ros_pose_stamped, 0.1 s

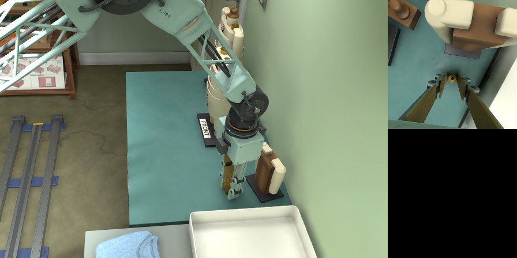R 826 -351 26, 0 0 -100, -40 -92 0, 36. Base. Camera 86 -809 1010, 57 48 -66, 68 -73 7
pose: {position: {x: 0.8257, y: -0.3506, z: 0.0264}, orientation: {x: -0.979, y: 0.204, z: 0.001, w: 0.000}}
gripper: {position: 0.0360}
base: {forward: 0.0000, left: 0.0000, turn_left: 0.000}

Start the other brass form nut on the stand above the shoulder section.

pose: {position: {x: 0.8259, y: -0.3509, z: 0.0263}, orientation: {x: -0.979, y: 0.204, z: -0.002, w: 0.002}}
gripper: {position: 0.0111}
base: {forward: 0.0001, left: 0.0000, turn_left: 0.000}
